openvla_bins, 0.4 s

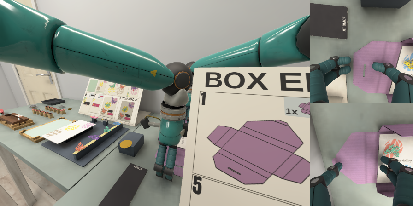R 148 93 489, -1 95 30, -34 28 -90, 90, tips 0 -54 145, 12 53 146, -12 52 146. L 40 173 292, -2 96 28, 35 -26 90, 44, tips 0 32 130, 12 -30 130, -12 -30 131. Base. Camera 262, 0 -95 -30

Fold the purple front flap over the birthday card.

128 134 130 128 128 128 182 128 128 128 128 128 128 128 128 128 126 129 125 163 130 116 88 128 128 128 128 128 128 128 128 128 128 128 128
